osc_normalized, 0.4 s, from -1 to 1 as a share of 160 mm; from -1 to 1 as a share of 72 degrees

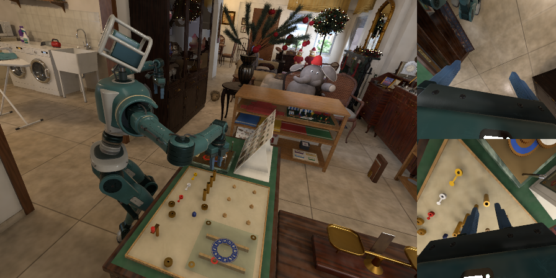R 371 -363 103, 2 0 -100, 98 19 2, 36. L 300 360 242, -1 0 -100, -9 100 0, 110. Base. Camera -107 -1097 714, 44 76 -47, 89 -46 9

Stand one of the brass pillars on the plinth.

[0.000, -0.004, -0.016, 0.000, 0.000, 0.000, 0.34, 0.000, 0.000, 0.000, 0.000, 0.000, 0.000, -1.00, 0.000, 0.000, 0.000]
